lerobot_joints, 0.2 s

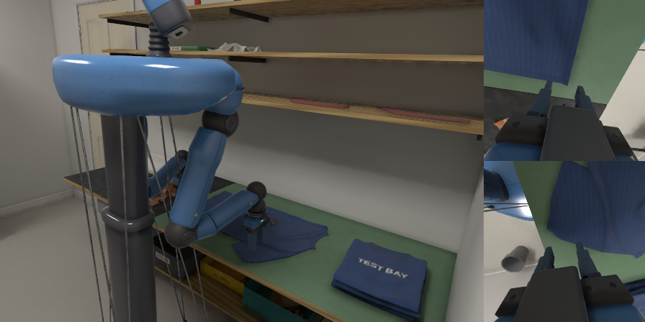R joints 12 -29 136 1 -102 -102, 266 -254 91, 9 -1 -100, 100 -1 9, 45. L joints 11 -8 120 0 -111 -101, 368 272 83, 0 0 -100, -100 1 0, 47. Torso joints 726. Base. Camera -643 -837 758, 77 57 -30, 60 -80 4
{"right_j1.pos": 12.4, "right_j2.pos": -29.1, "right_j3.pos": 136.2, "right_j4.pos": 0.7, "right_j5.pos": -102.1, "right_j6.pos": -101.8, "right_grip.pos": 47, "left_j1.pos": 11.1, "left_j2.pos": -8.4, "left_j3.pos": 119.6, "left_j4.pos": -0.1, "left_j5.pos": -111.2, "left_j6.pos": -101.5, "left_grip.pos": 50, "t1.pos": 726.1, "forward.pos": 0.0, "left.pos": 0.0, "turn_left.pos": 0.0}

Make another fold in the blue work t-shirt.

{"right_j1.pos": 12.1, "right_j2.pos": -29.1, "right_j3.pos": 135.5, "right_j4.pos": 0.8, "right_j5.pos": -101.7, "right_j6.pos": -101.5, "right_grip.pos": 47, "left_j1.pos": 11.2, "left_j2.pos": -8.6, "left_j3.pos": 119.2, "left_j4.pos": -0.1, "left_j5.pos": -110.7, "left_j6.pos": -101.6, "left_grip.pos": 50, "t1.pos": 726.1, "forward.pos": -0.1, "left.pos": 0.0, "turn_left.pos": 0.0}
